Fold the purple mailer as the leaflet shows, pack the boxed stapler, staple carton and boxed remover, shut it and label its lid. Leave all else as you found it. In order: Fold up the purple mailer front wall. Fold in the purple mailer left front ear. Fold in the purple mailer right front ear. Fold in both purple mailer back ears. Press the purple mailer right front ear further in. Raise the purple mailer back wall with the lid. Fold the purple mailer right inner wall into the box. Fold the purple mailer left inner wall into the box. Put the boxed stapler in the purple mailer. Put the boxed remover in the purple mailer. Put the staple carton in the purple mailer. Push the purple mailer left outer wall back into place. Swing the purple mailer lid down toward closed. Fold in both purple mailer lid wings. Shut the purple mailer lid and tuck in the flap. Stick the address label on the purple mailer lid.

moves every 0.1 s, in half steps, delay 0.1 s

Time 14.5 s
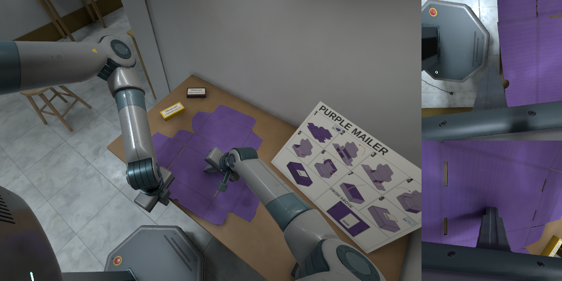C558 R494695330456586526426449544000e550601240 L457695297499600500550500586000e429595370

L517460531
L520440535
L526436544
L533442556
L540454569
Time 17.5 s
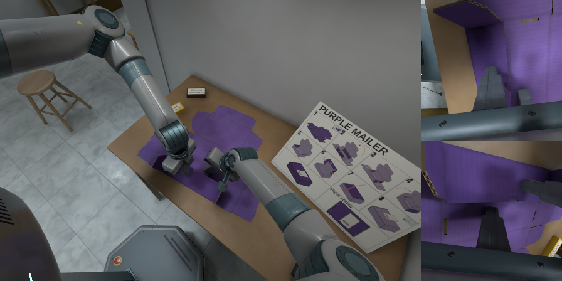C558 R494695330456586527426449543000e549602240 L473691325500600499551501586000e426579380

L460428459499468496500e477484515
L441436447497460497500
L422462443497456497500
L409486450495454497500
L402510464495452497500
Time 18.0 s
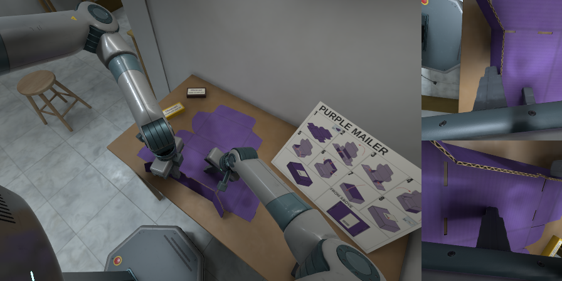C558 R494695330456586526426449544000e550601240 L461680315503600498526501597000e418581383

L400528481495452497500
L399542497495452497500e383550507
L403548515495452495500e374538505
L416550537495452497500
L431548558495454497500
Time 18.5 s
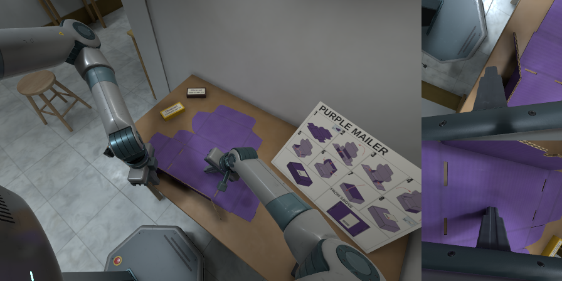C558 R494695330456586526426449544000e550601240 L442688315506600496492504600000e395590384

L455534577496454499500
L476520587496454501500
L503508589496454501500
L525504585497452503500e474472512
L549500573497452503500e504482507
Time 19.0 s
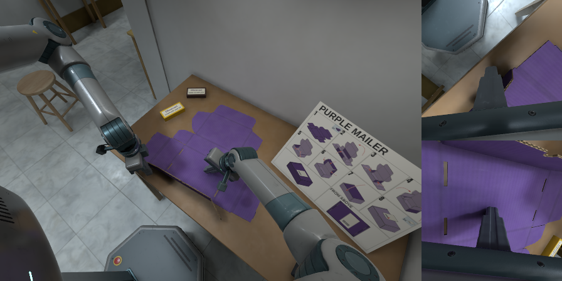C558 R494695330457586526426449544000e550601240 L437693330507600496463507593000e378586386

L566500557497452503500e528492504
L581498534496452501500e545508498
L586498510498452500500e558520494
L587498485498452500500
L582500464498452502500
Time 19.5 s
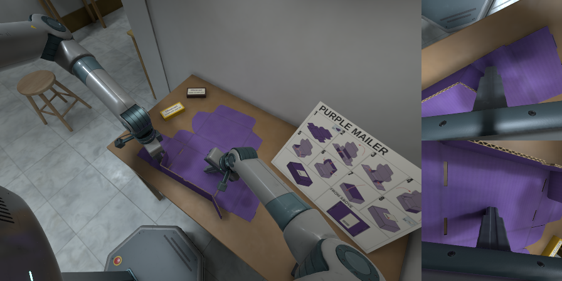C558 R494695330457586526426449544000e550601240 L451693338507600496434508575000e386588385

L565500441497452503500
L553498431496454499500
L553490454489468486500
L567482488482482473500e480502500
L574480521475492462500e454482512
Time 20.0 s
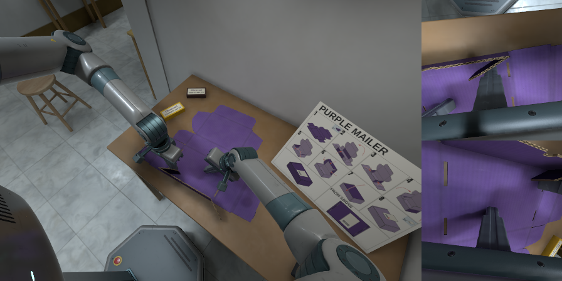C558 R494695330456586527426449544000e550602240 L466692329513599493415515551000e393595381

L576486539472498457500
L571504544474500455500
R495520495 L561522544476500456500
R495496495 L540540534483500467500
R496464493497500497500 L521546520
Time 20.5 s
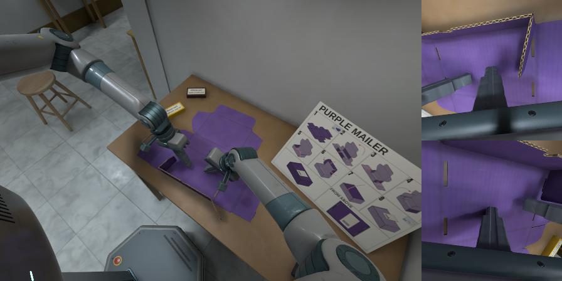C558 R494695330457586526426449544000e550601240 L479693336540589476423546545000e383594382

R498424482494500493500 L508536508
R499390467493500487500 L501526504
R502380442490500482500e553416490
R499390418488500480500e551418483
R497412394486500481500
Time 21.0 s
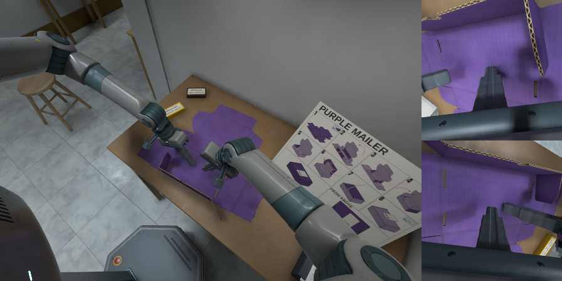C558 R493678324464590523422457546000e558589238 L480695337544586474426551543000e382595382

R494434377486500481500
R493466364486498481500 L500524502
R494496360487498478500
R499532365487500478500
R506564378485500479500e498528462
